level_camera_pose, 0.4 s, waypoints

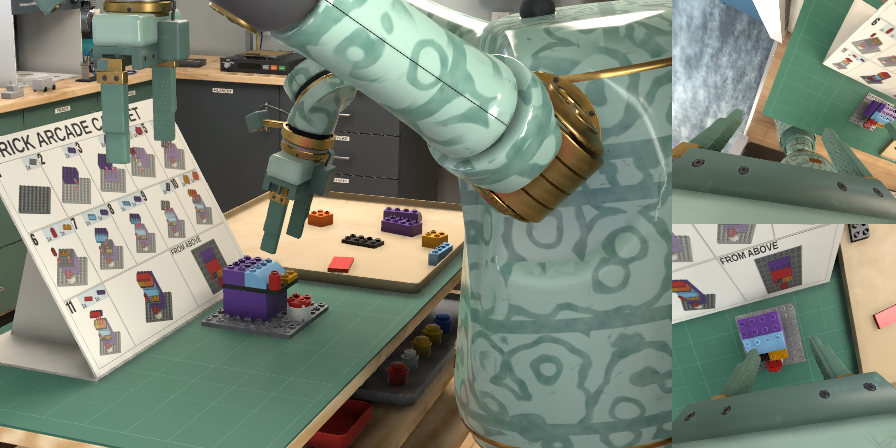R -67 392 1446, -23 97 12, 39 -2 92, 70. L -184 193 1062, 0 100 0, 20 0 98, 110. Base. Camera 499, 0 25 97, 100 -1 0
R483598611477597512539498592070 L454548516500600500520500598110 B500500500

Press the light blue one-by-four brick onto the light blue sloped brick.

R508600643488599506542499591073
